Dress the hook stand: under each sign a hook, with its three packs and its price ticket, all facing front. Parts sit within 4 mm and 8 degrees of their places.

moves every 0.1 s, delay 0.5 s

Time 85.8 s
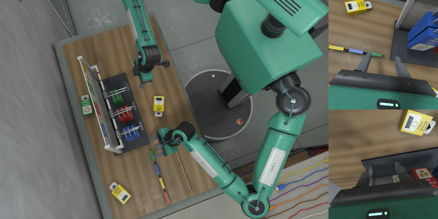C577 R469763345471595489534500406062e463703441 L486770263447583480465500594062e585737214

L502500497501500497500
hold
hold
hold
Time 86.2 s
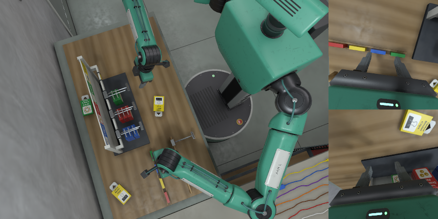C577 R469763345471595489534500406062e463703441 L490774246480598493465499594062e585731212

hold
hold
L500499502
hold
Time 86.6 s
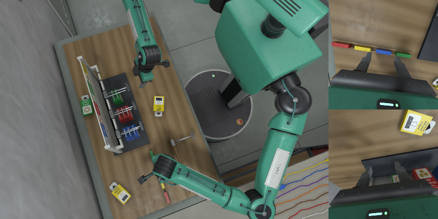C577 R469763345471595489534500406062e463703441 L491774243487599495466500594062e584730212

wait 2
L501503500500500500494
L500508500
L499515500
L498519499
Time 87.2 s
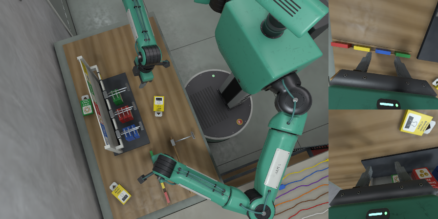C577 R469763345471595489534500406062e463703441 L491774244487599495465500594062e584730212

L499519499
L499517500500499500500
L499511500
L500505501
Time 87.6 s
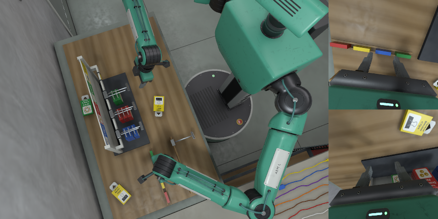C577 R469763345471595489534500406062e463703441 L491776244487599495465500594056e584731212

L501502501
hold
hold
hold
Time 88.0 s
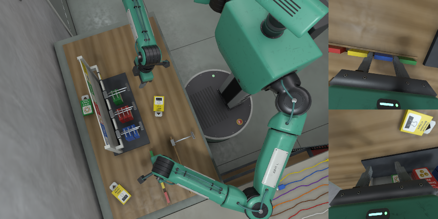C577 R469763345471595489534500406062e463703441 L490785243487599495465500594056e584734213

R501499501500500500472 L501499501500500500488
hold
hold
hold
R502500499499502500500 L501497500
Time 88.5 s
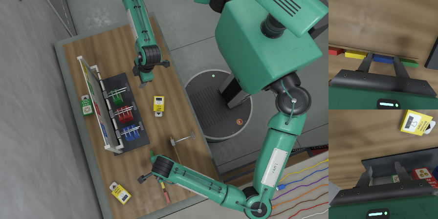C577 R469763345471595489534500406062e463703441 L490786243487599495465500594056e584735214

R505500495498507500500 L501494500500500500495
R511500489496514499500 L500487501
R517500481493522498500 L500478502
R522500474490529497500 L499466504
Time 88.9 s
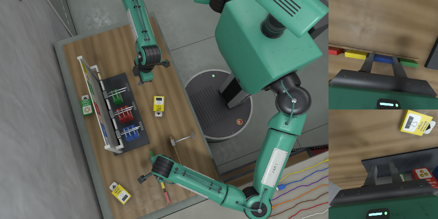C577 R469763345471595489534500406034e463703442 L490786243487599495465500594048e584735214

R525500470488535497500 L498454506500500501500
R528501468488538496500 L498445509e487479499
R529500466487539496500 L497437511e484472499
R529501467486539496500 L496435513499500501500
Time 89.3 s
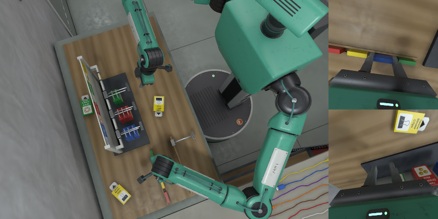C577 R472763342470595489520495402034e462704438 L490783243487599495465500594048e584734213

R528501467486539496500 L496436514
R528501467486540496500 L495441519e477466505
R528500467486539496500e509505453 L492452527e478458507
R529501467486539496500e510497455 L488465538500500501500e472463510
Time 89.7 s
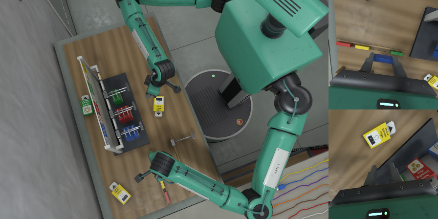C577 R483764328470595489467479408034e460710421 L489762246486599495465500594048e581727213

R528500467486539496500e512493455 L485476551e468467517
R528501468486539496500e514497458 L483488556500500501500e466476521
R528500468485539496500e516496459 L482495555
R528501467485539496500e517493461 L484501547500500501500
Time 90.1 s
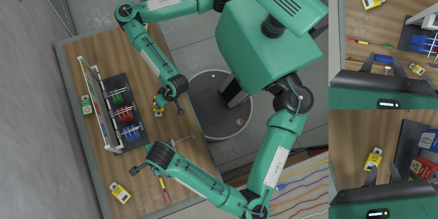C577 R495764313468594488421467448034e462719400 L486736253485599495465500594048e572714213

R527501467485538496500e519497463 L488505534
R527503469485538495500e521510467 L492507521500500501500
R524508473485539495500e519507472 L496507510
R517514480485536496500e515506480 L499505503
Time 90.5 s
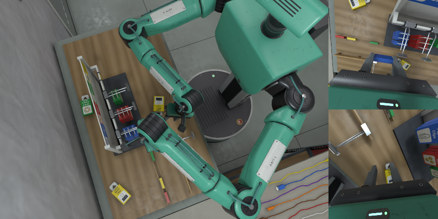C577 R507765298467594488406467508034e467717380 L480728275484599494465500594048e559699220

R511517488487531497500e511515489
R507518494490525497500e508520495
R502514499493517498500
R501509501495509499500
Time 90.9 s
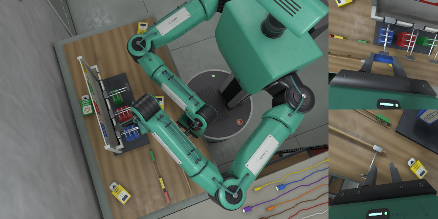C577 R519766283466593488426481565034e476717362 L475730287484598494465500594048e549699228

hold
hold
R501499501500500500500
hold
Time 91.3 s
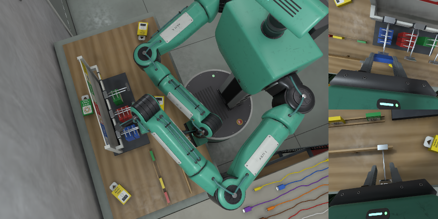C577 R523774278465593488461497592034e482722356 L474731287484598494465499594048e548700229

R499501502 L500500502
R497504501 L500503502499500501500
R494510500 L501504502
R492516499 L501504501
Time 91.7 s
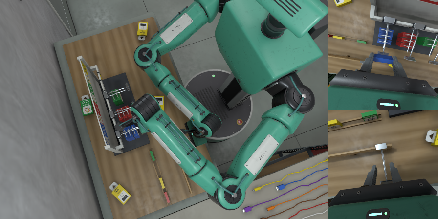C577 R523776278464592487465500594034e482724356 L474731287484598494465499594048e548699229

R491519499 L501503501
R492517499 L500503501
R495513499 L500504502
R497508500 L501506502
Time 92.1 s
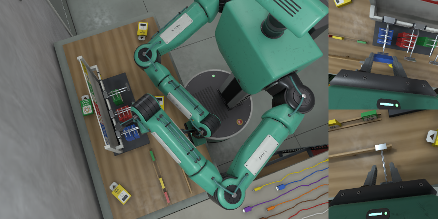C577 R522777278464592487465500594034e482725357 L474732287483598494465500594048e548700229

R499503501 L501507501
L500507501
L500505501
hold
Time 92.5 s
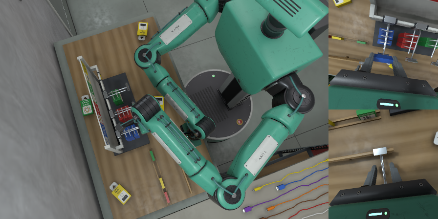C577 R518785277464593487465500594034e482729358 L474734287483598494465500594048e548701228

R500499501 L501500501
hold
hold
hold
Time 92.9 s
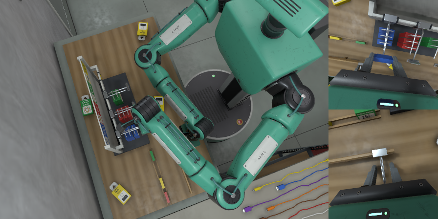C577 R518787277464593487465500594034e482730359 L474737287483598494465500594048e549703228

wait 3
R501499502
hold
hold
R500499501
R500499501500500500466 L501500501500500500520
hold
hold
L500499502
R501498501 L500498502
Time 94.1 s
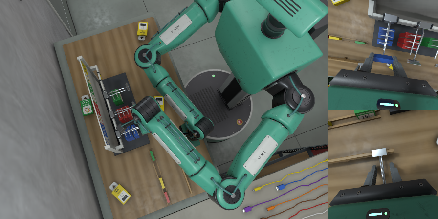C577 R518787277464592487465500594034e482730359 L474738287483598494465500594048e549703228

R501495501 L501495502
R501491502 L502490502
R500485502 L502481502501496500500
R499480504e495488502 L502474500502491500500
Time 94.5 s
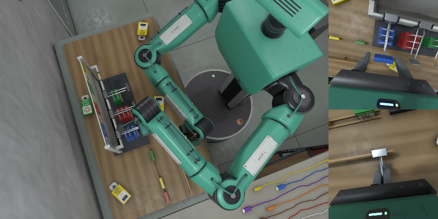C577 R518787277464593487465500594003e482730359 L474738287483598494465499594068e549703228

R494476511e490486508 L501476492504484501500
R487477519e484488518 L498484482506477501500
R479479531e478490530 L494499470508471501500
R473482541e474491541 L491514461508469501500
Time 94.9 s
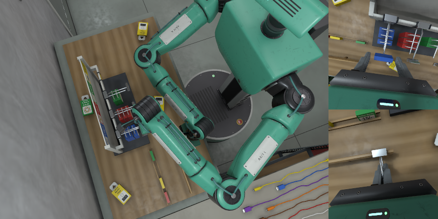C577 R518785277465593487465500594003e482729359 L475735287483598494464499593068e549702228

R468485547e472491551 L490525455508468500500
R466487551e474492557 L490530452508467500500
R464487554e477492562 L490532450508467499500
R465487553e481491564 L491531451508468499500
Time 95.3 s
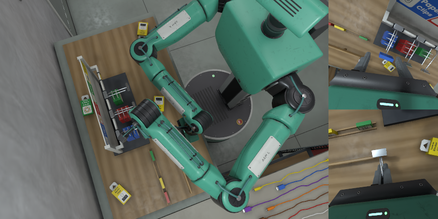C577 R514775283465593486465500594003e478724362 L474727281483598497439492579068e550699227

R465486553e485488566 L490532450508467499500
R465487553e490489569 L490532450508467499500
R465487552500500500500e496489569 L490531451508468498500
R465487551e501488569 L489531452508468498500
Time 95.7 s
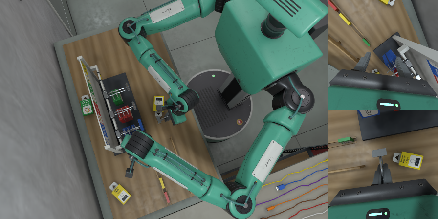C577 R499769303465593486465501594003e466720383 L469738260483599502409484539068e558706221

R464484547 L485533456508467497500
R461480541 L482533461507468497500
R458475530500501500500 L480532470506472497500
R455471520 L479527479505476498500
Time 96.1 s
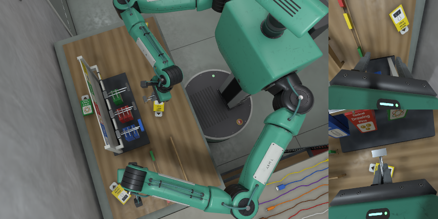C577 R484763326465593486465501594003e460715412 L464753238484598507402485488068e563714218

R455471509 L483519489503483498500
R456472503 L489512495502490499500
R464479498e498489498 L494505500501496500500
R473487497
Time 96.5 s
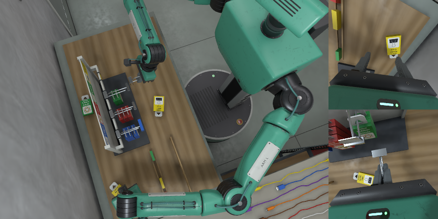C577 R467756345465593486465501594003e462710440 L457768219485598512418494443068e560720221

R483495497
R491499498
R497501499
hold
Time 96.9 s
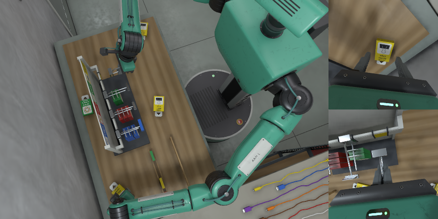C577 R447744348465593486466501594003e465705448 L451776214485598514433500426068e550722229

hold
hold
hold
hold
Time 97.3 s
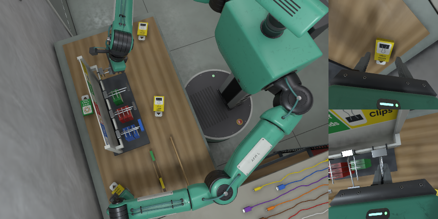C577 R440743347465593486466501594003e464703447 L450776214485598514433500426068e550722229

R502499499 L502498500
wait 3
R496503499501500498500 L501503502
R491507498502500497500 L500508503500499501500
R490506497 L499515503
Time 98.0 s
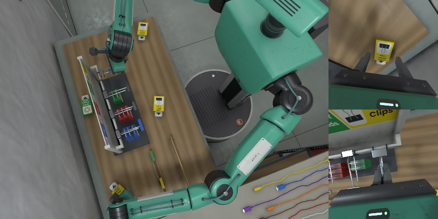C577 R440743347465593486466501594003e464703447 L450776214485598514433500426068e550722229

R492502498 L499520503e493506508
R497499500 L499520504
R500499502 L499516504
R501500500 L499511503
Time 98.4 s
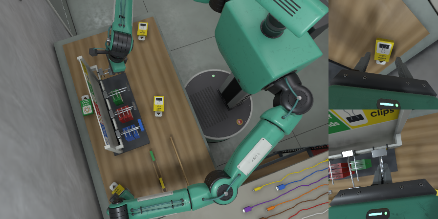C577 R439744346466593487466500594003e464703446 L450776214485598514433500426068e550722230

R502500498 L500505502
R501501499 L501501501
R500502501
R500505501
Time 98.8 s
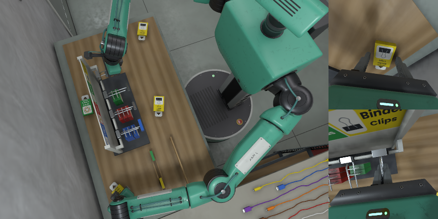C577 R436745345467594488466500594003e463704445 L449784215484598514434500425068e549725231

R501508501
R501510500
R502509500
R502506501
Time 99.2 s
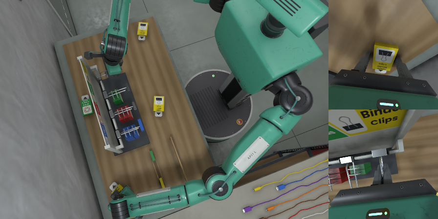C577 R436746345467594488466500594003e463704444 L448788216484598514434500425068e548727233

R502505501
hold
hold
hold
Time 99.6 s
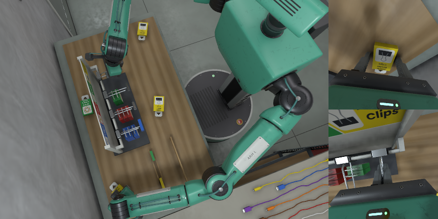C577 R436749345467594488466500594003e464706445 L448788216484598514434500425068e548727233

R501499500500500500540 L502499501500500500480
R501499500500500500540
R501499501500500500540
R501499501500500500538 L501499500
